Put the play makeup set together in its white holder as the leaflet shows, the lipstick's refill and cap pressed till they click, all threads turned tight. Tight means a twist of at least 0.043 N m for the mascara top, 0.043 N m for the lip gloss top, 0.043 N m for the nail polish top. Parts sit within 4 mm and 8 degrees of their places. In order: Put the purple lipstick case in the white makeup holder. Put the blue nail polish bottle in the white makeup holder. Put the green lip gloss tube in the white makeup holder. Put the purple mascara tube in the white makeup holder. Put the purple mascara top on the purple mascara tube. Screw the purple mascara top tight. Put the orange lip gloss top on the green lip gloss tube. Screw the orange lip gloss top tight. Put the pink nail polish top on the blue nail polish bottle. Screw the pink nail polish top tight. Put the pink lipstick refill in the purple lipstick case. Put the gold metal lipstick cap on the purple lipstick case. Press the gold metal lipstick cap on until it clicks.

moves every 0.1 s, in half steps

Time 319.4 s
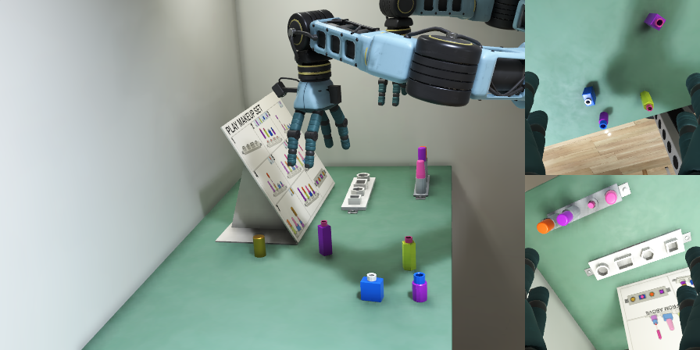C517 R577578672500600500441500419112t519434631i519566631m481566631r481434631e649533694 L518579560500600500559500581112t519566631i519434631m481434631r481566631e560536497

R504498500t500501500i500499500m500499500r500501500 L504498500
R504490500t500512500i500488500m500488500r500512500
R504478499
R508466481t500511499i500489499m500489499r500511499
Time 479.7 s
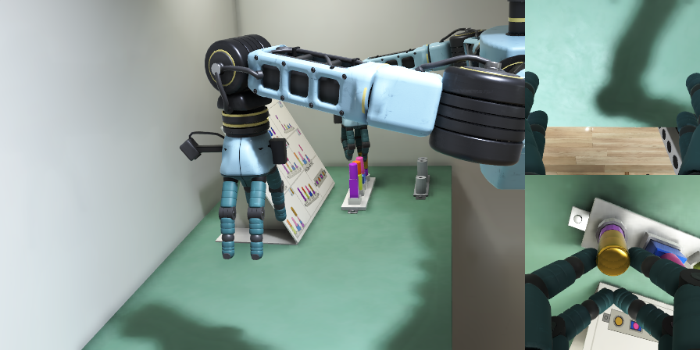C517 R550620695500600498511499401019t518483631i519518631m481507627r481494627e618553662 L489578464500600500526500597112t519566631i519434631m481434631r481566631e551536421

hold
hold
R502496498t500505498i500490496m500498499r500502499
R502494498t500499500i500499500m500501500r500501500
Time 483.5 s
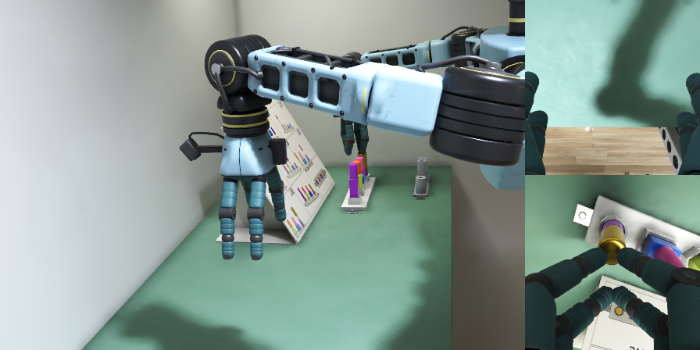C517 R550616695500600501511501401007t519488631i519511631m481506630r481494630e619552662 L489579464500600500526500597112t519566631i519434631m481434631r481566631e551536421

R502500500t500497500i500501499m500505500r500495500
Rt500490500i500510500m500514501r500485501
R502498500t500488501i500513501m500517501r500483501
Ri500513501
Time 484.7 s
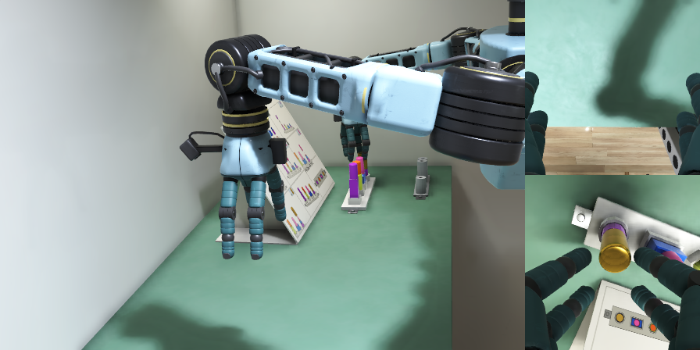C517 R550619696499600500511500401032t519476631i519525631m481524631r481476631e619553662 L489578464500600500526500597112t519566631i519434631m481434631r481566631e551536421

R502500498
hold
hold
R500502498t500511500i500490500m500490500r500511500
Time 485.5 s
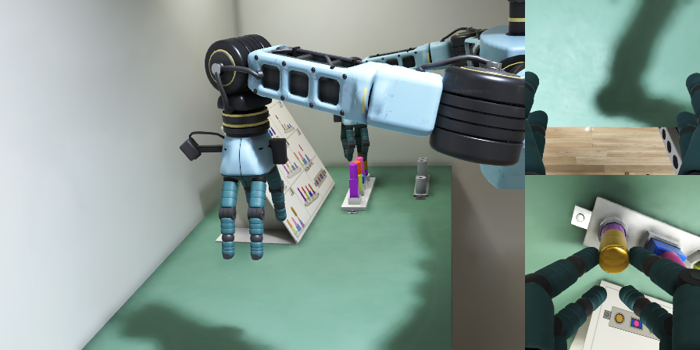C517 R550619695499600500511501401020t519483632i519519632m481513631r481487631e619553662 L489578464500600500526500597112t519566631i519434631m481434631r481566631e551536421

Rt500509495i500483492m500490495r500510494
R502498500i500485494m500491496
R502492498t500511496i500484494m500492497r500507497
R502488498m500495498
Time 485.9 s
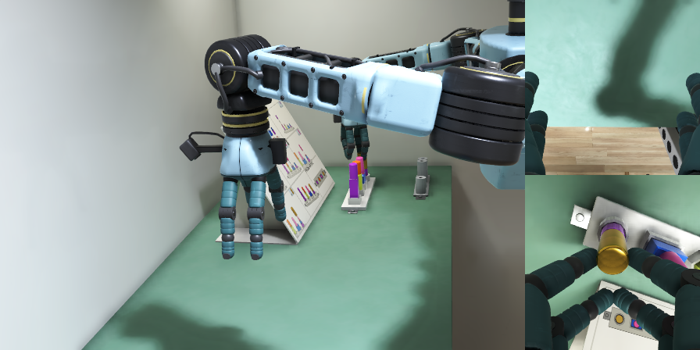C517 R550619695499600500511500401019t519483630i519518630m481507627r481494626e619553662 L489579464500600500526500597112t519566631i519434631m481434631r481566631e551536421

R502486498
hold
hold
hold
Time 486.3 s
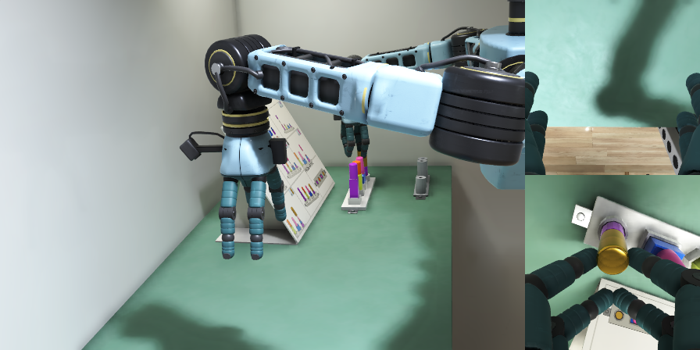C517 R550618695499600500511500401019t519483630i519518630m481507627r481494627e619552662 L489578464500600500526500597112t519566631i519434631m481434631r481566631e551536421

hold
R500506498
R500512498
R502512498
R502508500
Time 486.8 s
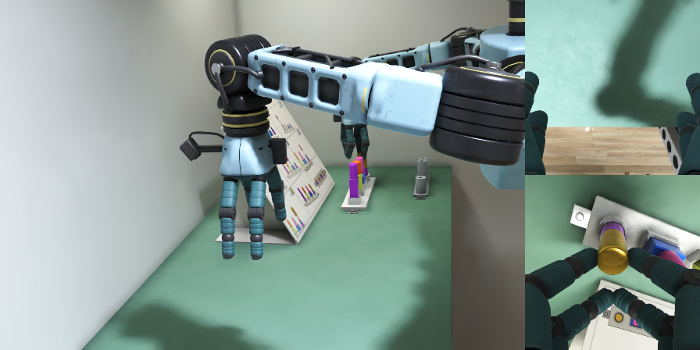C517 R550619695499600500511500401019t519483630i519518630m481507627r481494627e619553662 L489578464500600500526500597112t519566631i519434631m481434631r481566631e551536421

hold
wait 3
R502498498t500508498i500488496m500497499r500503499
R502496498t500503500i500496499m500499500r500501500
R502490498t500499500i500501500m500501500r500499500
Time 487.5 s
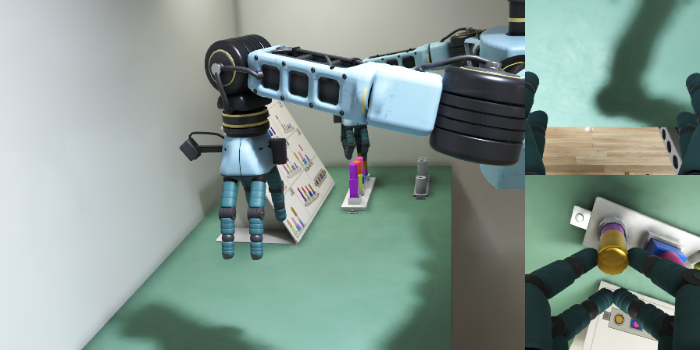C517 R550619695500600500511500401020t519482631i519518631m481507627r481494627e619553662 L489579464500600500526500597112t519566631i519434631m481434631r481566631e551536421

R502480500t500497500i500503500m500503500r500497500
R502462500t500495499i500505500m500505500r500495500
R506446499t500487500i500513500m500517503r500483503
R512426499t500491500i500509500m500518503r500482503
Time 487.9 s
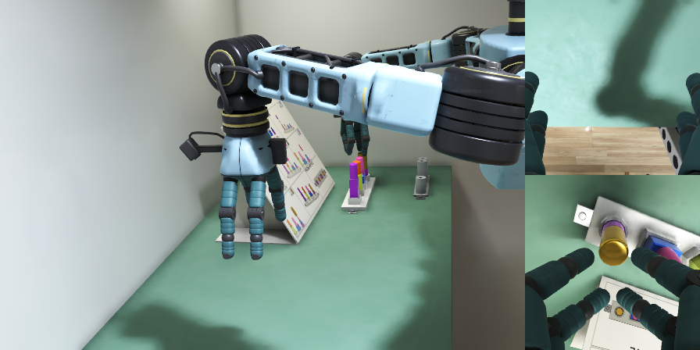C517 R550616696499600500511501401028t519478630i519522631m481511627r481490627e619552662 L489578464500600500526500597112t519566631i519434631m481434631r481566631e551536421

R518414500m500515503r500484503
R524412501m500509501
R524418501m500505501r500494501
R520436500
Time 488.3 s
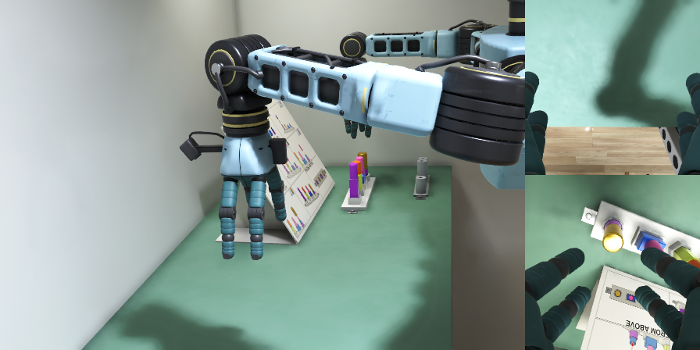C517 R553602696499600501511501401043t519471631i519530631m481528631r481472631e623549662 L489578464500600500526500597112t519566631i519434631m481434631r481566631e551536421

R516454502
hold
hold
hold
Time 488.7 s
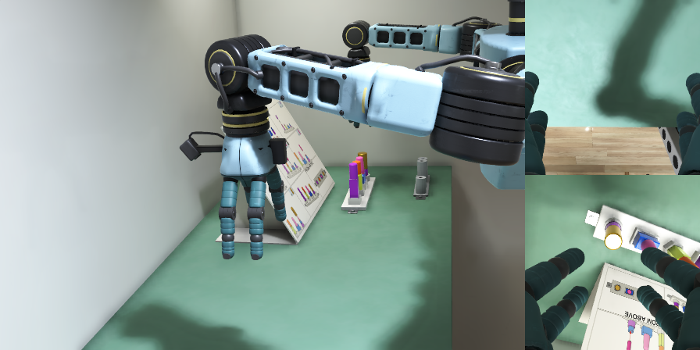C517 R555596696499600500511501401043t519471631i519530631m481529631r481470631e624548662 L489579464500600500526500597112t519566631i519434631m481434631r481566631e551536421

R502498498
hold
hold
R502498498
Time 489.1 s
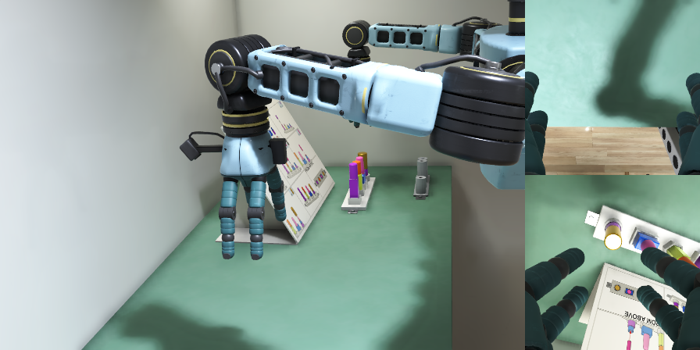C517 R555596696499600500511500401043t519471631i519530631m481529631r481470631e624548662 L489578464500600500526500597112t519566631i519434631m481434631r481566631e551536421

hold
hold
hold
hold
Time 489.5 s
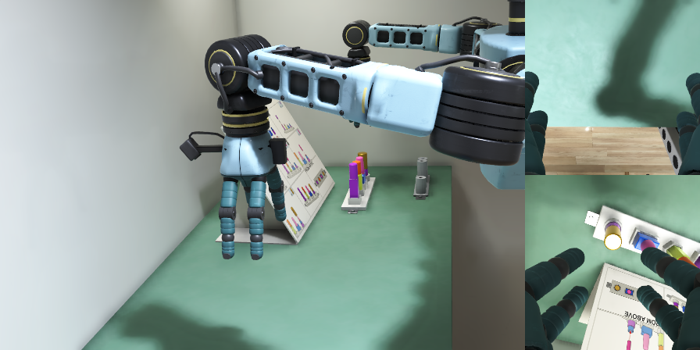C517 R555596696499600500511500401043t519471631i519530631m481529631r481470631e624548662 L489578464500600500526500597112t519566631i519434631m481434631r481566631e551536421

done
